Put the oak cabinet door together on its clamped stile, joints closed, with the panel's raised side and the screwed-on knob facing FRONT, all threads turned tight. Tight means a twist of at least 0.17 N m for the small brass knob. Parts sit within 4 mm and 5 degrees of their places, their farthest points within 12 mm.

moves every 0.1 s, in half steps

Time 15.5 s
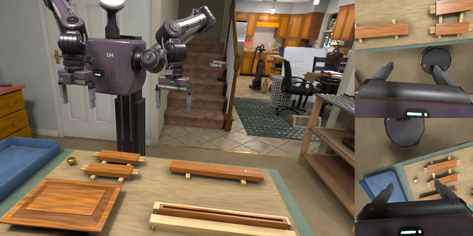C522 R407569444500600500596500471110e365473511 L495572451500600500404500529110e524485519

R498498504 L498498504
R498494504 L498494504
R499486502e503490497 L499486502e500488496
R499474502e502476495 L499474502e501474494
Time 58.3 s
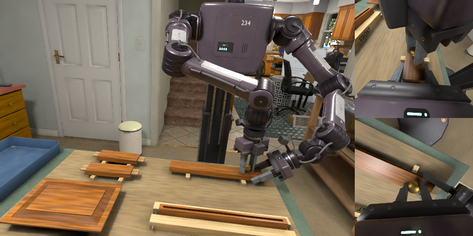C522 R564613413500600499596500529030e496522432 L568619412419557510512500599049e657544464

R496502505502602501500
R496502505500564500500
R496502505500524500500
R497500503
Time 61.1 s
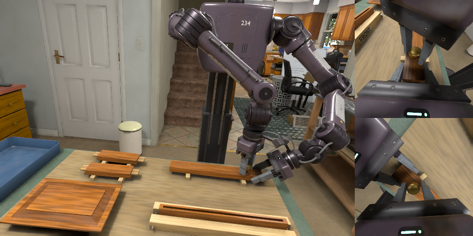C522 R564614413500600500436500423039e507497427 L568619412419557510512500599049e658544464

R499498502500392500483e504498502
R499498502500392500500e502504501
R498500504500398500500e504502500
R498500504500436500500
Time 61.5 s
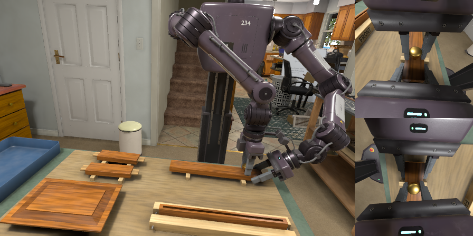C522 R564614413500600500507500400030e508497427 L568619412419557510512500599049e657544464

hold
hold
hold
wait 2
R497496501500546500500
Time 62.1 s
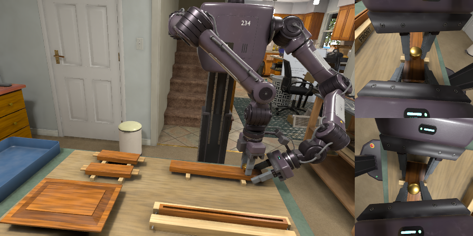C522 R564614413500600500511500401029e508496427 L568619412419557510512500599049e658544464

R497498501498592499500
R498498499498608499500
R498498499500608500500
R498498499500608500500
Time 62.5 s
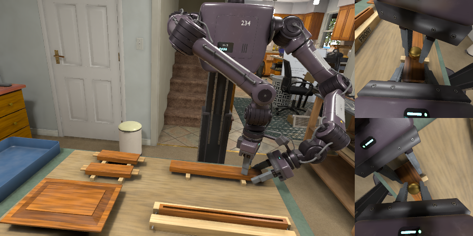C522 R564614413500600500439500421029e503504427 L568619412419557510512500599049e658544464

R497498501498610499500
R497498501498610499500
R497498501500608500500
R498498499500608500500
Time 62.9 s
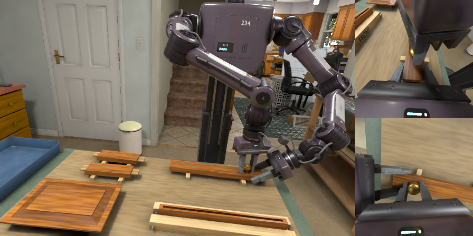C522 R564614413500600500400500492030e499513429 L568619412419557511513500599049e657544464

R497498501500606500500
R498498504500468500500 L499498502500500500500
hold
hold
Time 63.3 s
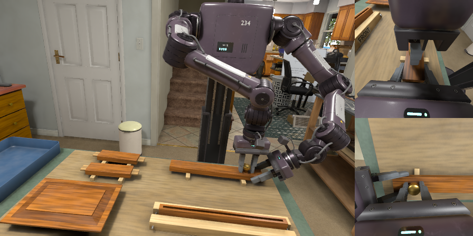C522 R564614413500600500400500500030e498514429 L568619412419557511513500599049e657544464

hold
R498500504500498500500
R498500504500516500500
R498500504500560500500
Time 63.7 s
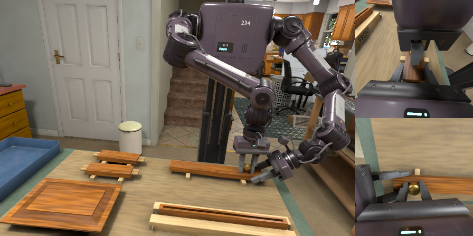C522 R564614413500600500400500503029e498514429 L568619412419557511513500599049e657544463

R498500504500578500500
R498500504500548500500
hold
hold
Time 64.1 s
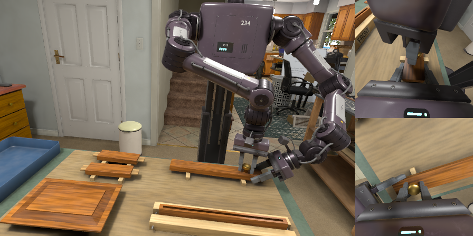C522 R564614413500600500407500537030e497517431 L568619412419557512515500599049e657544463

R499500502500502500512
hold
hold
hold
hold
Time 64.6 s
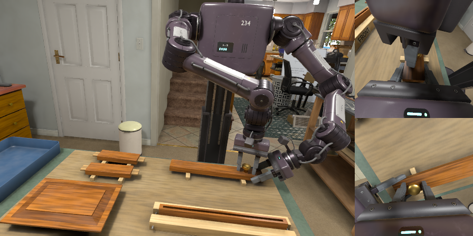C522 R564614413500600500407500538042e497517431 L568619412419557511514500599049e657544463

R497498503500502500500
hold
hold
hold
R499486502
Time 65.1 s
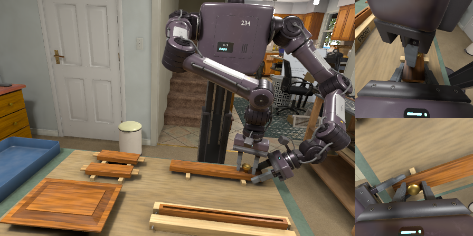C522 R564614413500600500408500539042e497518431 L568619412419558511514500599049e657544463

R497472501500500500528e501480494
R490450502501502498500e488456488
R477436507502506496500e468450488
R444456512502516495500
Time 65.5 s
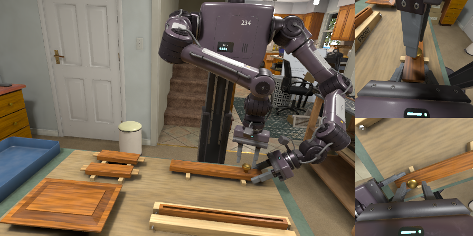C522 R562604413501600501409501541042e493510429 L568619412419557511514500599049e657544463

R414484516506526492500
R400498519508530488500
R399504520508530488500
R401504519508530488500
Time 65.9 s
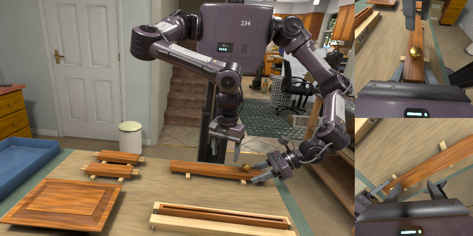C522 R541603417510599504420505559070e468510435 L568619412419558511513500599049e657544463

R404504518508530488500
R404504518507528490500
R401504519507528490500
R402504518505530489500
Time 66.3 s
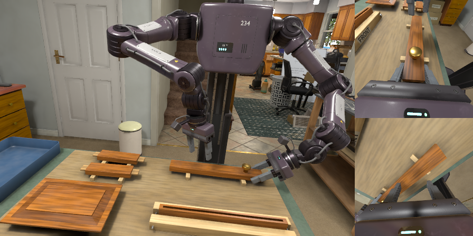C522 R520604421519598506436508576070e446510451 L568619412419558511513500599049e657544463

R402504518505530489500
R402504518508530488500
R402504518508530488500
R403504516507528490500
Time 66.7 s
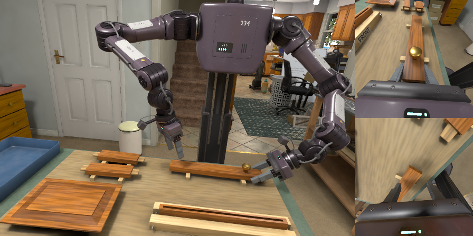C522 R498605424530595505456509589070e432507471 L568619412419558511513500599049e657544463

R403504516507528490500
R403504516508530488500
R403502516506530487500
R403502516505530489500
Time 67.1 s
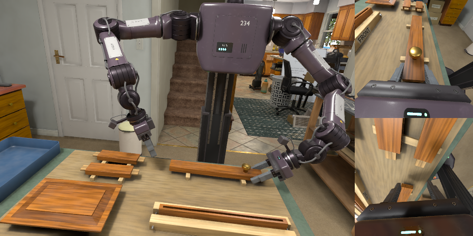C522 R476606427539592502478507597070e426503486 L568619412419558511513500599049e657544463

R403502516507530490500
R406502515507530490500
R406504515507528490500
R412508515507526490500
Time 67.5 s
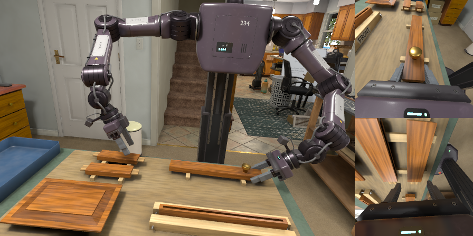C522 R454607430546588497501503600070e424500494 L568619412419558511513500599049e657544463

R426510513504522491500
R455516508502514496500
R485520504501506498500
R499512502
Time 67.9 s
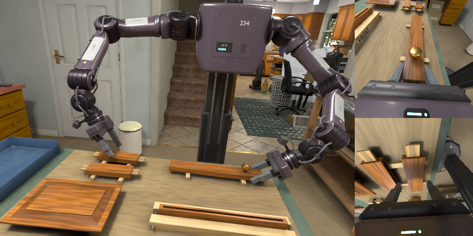C522 R443610432550586493513500599070e424501494 L568619412419558511513500599049e657544463

hold
hold
hold
hold
R504498502
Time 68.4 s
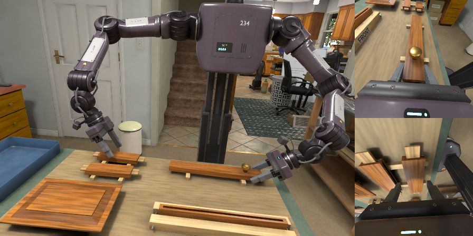C522 R443611432550586493513500599070e425502494 L568619412419558511513500599049e657544463

R506498501
hold
hold
hold
R508506501
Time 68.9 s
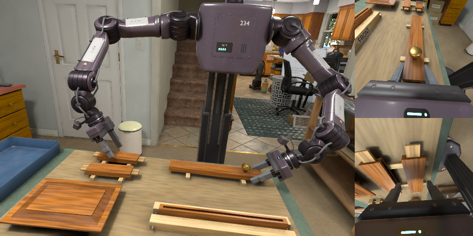C522 R443611432550586493513500599070e425502494 L568619412419558511513500599049e657544463

R516516503
R523526504
R528532502499502502460e503506479
R525530503501502503460e504510482
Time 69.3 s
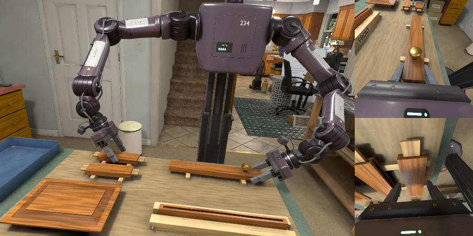C522 R447617432550586493513500599070e425503492 L568619412419558511513500599049e657544463

R517518501499500502460e503508488
R509510504500500500500e502504490
R504500502500500500460e502506496
R502498501500500500460e502502496
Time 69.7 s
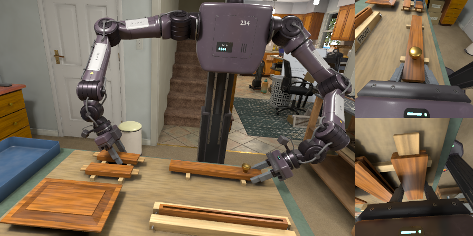C522 R450620432549587493514500599049e425504490 L568619412419558511513500599049e657544463

R501498503500500500490e502500496
R502498501500500500490
R501498503500500500490
hold
hold
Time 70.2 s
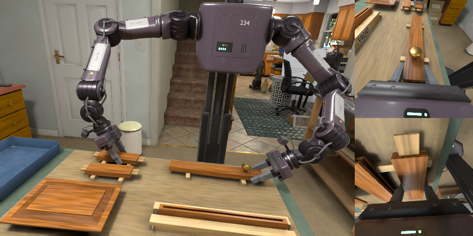C522 R450620432549587493514500599049e425504490 L568619412419558511513500599049e657544463

hold
R504498502
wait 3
R501486503499498502500
R502468501496496505500
R503442499492492507500
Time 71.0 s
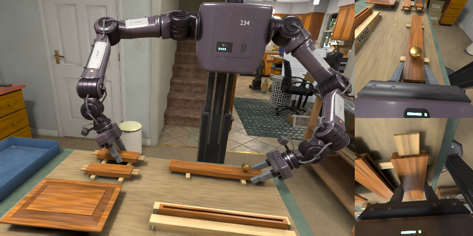C522 R450617432548587493512501599049e425502492 L568619412419558511514500599049e657544463

R509422495491490511500
R530424483487484518500
R551438468484480521500
R565460457481478522500
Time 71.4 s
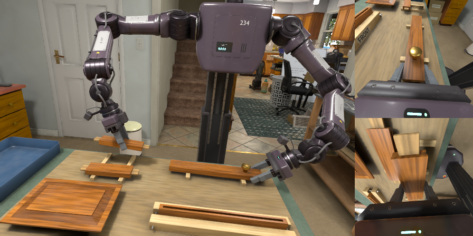C522 R456601428538592489500512599049e424497499 L568619412419558511513500599049e657544463

R575478450480478524500
R580486448480478524500
R580486448480478524500
R579486450480478524500
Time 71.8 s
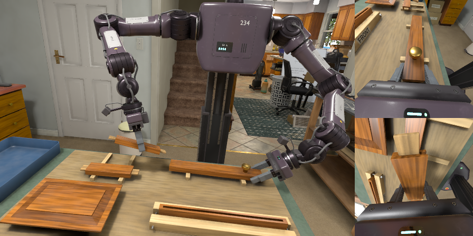C522 R472598416523595480479524595049e425500490 L568619412419558511514500599049e657544463

R579486450481478522500e518516425
R580486448481480522500
R580484448480480524500
R579484450480478524500
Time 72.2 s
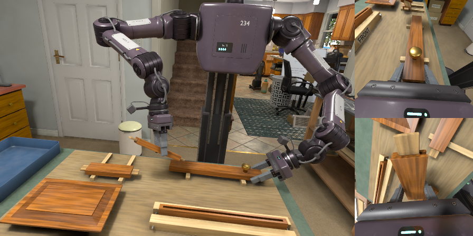C522 R490595404510595469459532585049e430504473 L568619412419558511514500599049e657544463

R580484448480478524500
R580484448480478524500
R580484448480478524500
R579484450480478524500e576506418
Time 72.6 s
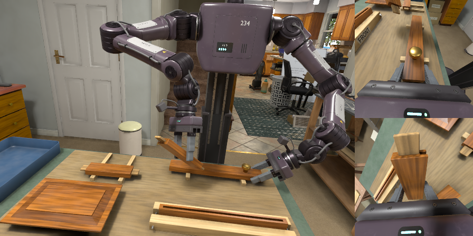C522 R508592392499590456439534572049e443508454 L568619412419558511514500599049e657544463

R579482450480478524500e583500423
R580480448480478524500
R580482448480478524500
R581482451481480522500
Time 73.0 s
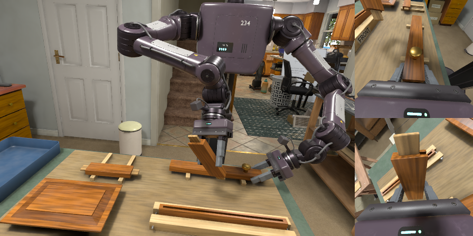C522 R526588380491581443422530555049e462508438 L568619412419558511514500599049e657544463

R581482451481480522500
R582482449480478524500
R582480449480478524500
R581480451480478524500
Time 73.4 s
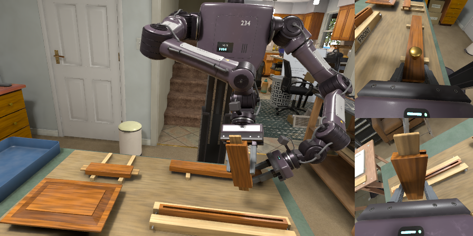C522 R544585368487570430410521537049e482508430 L568619412419558511514500599049e657544463

R579482450480478524500e591482482
R579482450481478522500e590482490
R573486454482478520500e585482496
R551504468486482518500e565494501
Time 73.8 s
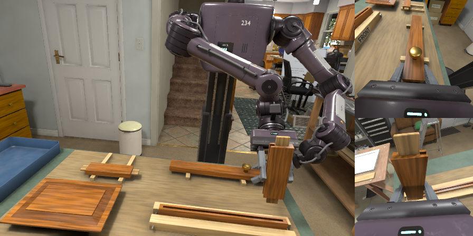C522 R562582356488557419402508519049e502505428 L568619412419558511513500599049e657544463

R528518482487486514500
R510526493491488509500
R498524499495492506500
R497514503
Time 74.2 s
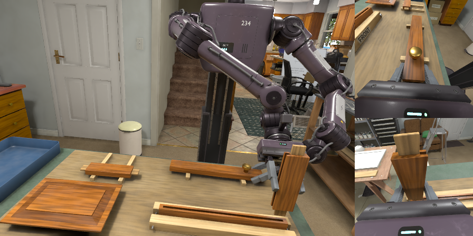C522 R567587353491551414401500510049e509506428 L568619412419558511513500599049e657544463

hold
hold
R497498503
R497498503498500499500
hold
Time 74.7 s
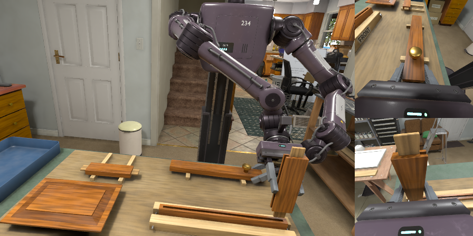C522 R567588353491550414401500510049e509506428 L568619412419558511513500599049e657544463

hold
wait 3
R497498503
R494498504
R494498504
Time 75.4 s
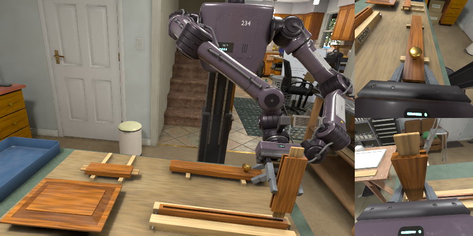C522 R566588354491550414401500510049e509506428 L568619412419558511513500599049e657544463

hold
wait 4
R497502501
R497506501499500502500
R499508502
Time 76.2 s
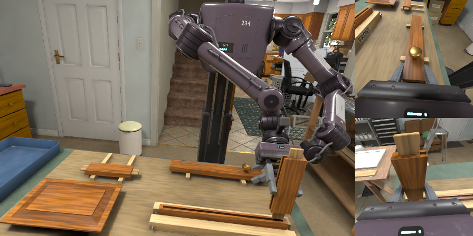C522 R566589353491550414401499510049e509507428 L568619412419558511513500599049e657544463

R499508502
R499510502
R499512502
R499516502
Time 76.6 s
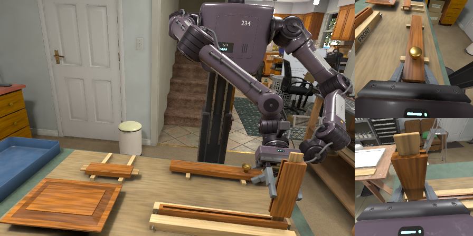C522 R566591353491549414401499510049e510508429 L568619412419558511513500599049e657544463

R498524504
R498530504e505530509
R498536504e500534509
R496538505503500499500e503528508
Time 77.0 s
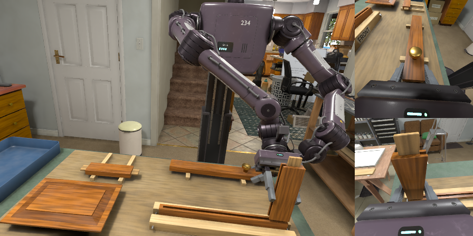C522 R566595353490548413401499511049e511512430 L568619412419558511513500599049e657544463

R498536505e506522507
R497538507e505526509
R497546507e507528510
Re503526508
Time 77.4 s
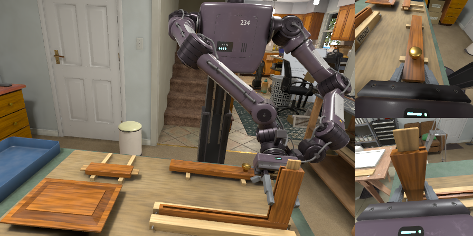C522 R566597353490546412401500511049e511515431 L568618413419558511513500599049e657544463

R499536508
hold
hold
R499508508508498501517
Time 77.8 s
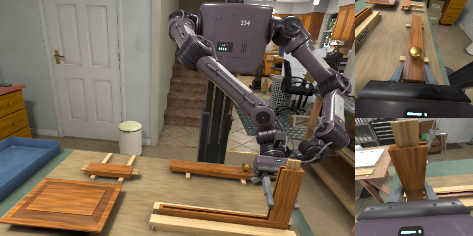C522 R566598353490546412401500511049e511516431 L568619413419558511514500599049e657544463

R498492510
R498486510
hold
hold
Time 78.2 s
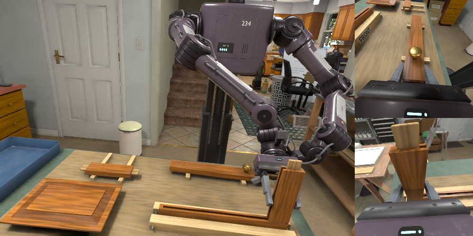C522 R566597353491549413401499510063e508514430 L568619411419558511513500599049e657544463

hold
hold
hold
hold
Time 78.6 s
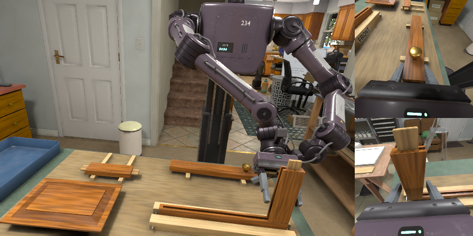C522 R566596354490549414401499510066e508514430 L568619412419558511514500599049e657544463

hold
R498498504
hold
R499494508504500500500
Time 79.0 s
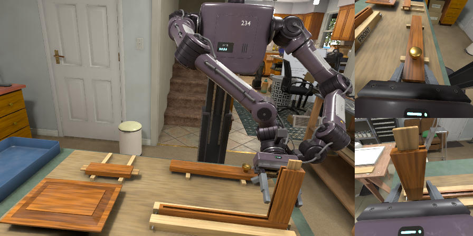C522 R566596354490550414401499510066e508514430 L568619412419558511513500599049e657544463

R499490517510500498500
R501480531519500497500
R501472547526502496504
R495468555530504496500
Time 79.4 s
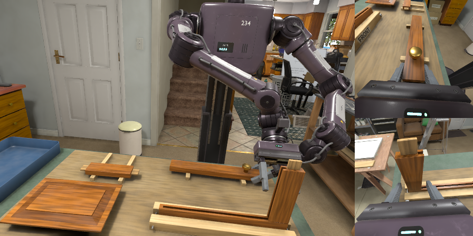C522 R567592362491563423401499511066e503513429 L568619412419558511513500599049e657544463

R483470558533508495500e474504499
R452484553525518494500
R420500545517528492500
R401512539512532492500
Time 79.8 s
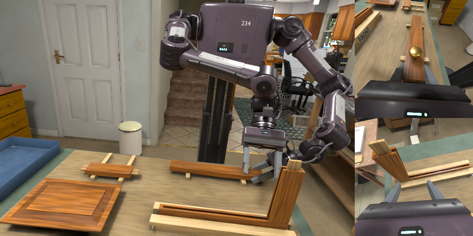C522 R555589372485576437403502526070e494516430 L568619412419558511513500599049e657544463

R397516535508534493500
R397518535506536492500e450516515
R396520537508536493500e450494508
R397518535507536494500e453470501
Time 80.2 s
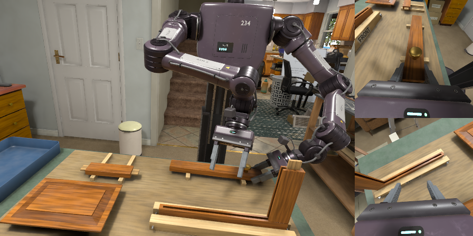C522 R532594380474581447414506551070e481519433 L568619412419558511513500599049e657544463

R397518535505536494500e456458500
R399518536506536492500e453456503
R399518536508536493500e452454505
R399516536508536493500e457452507
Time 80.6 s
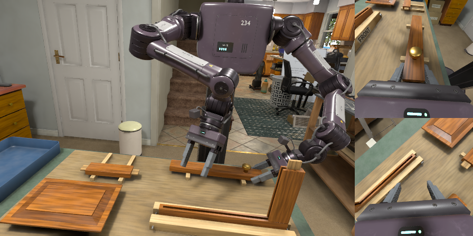C522 R510598387466584459431508572070e470509434 L568619412419558511513500599049e657544463

R400516536508536493500e456452511
R400516536507534494500e459458514
R400516536505534494500e452474524
R402518537506536492500e441492535
